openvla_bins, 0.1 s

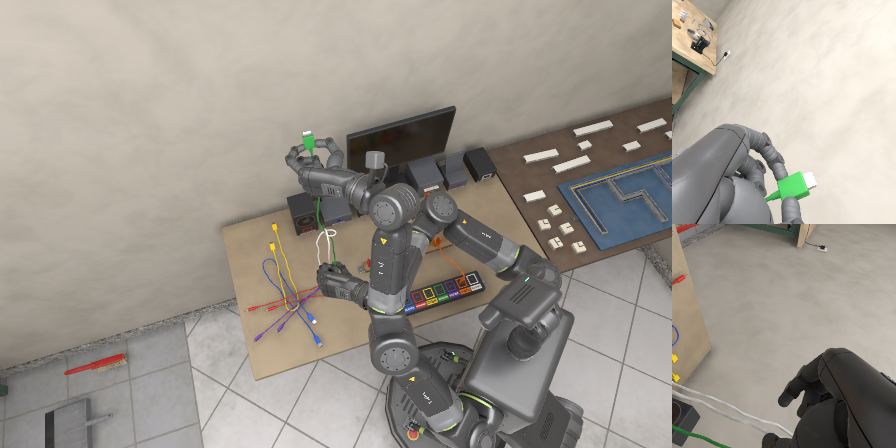R -13 117 1180, -17 -55 82, -98 20 -7, 16, tips 15 25 124, 15 69 125, 6 44 74, -10 41 66, -22 39 60. L -53 -155 864, -27 -76 59, 95 -30 4, 7, tips 21 -30 107, 21 -61 109, 7 -45 63, -10 -43 56, -22 -42 51. Base. Camera 1461, -4 -48 -88

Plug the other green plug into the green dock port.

128 128 128 128 128 128 44 128 128 128 128 128 128 128 128 128 128 128 128 128 128 128 128 128 128 128 128 128 0 128 128 128 128 128 128 128 128 128 128 128 128 128 128 128 128 128 128
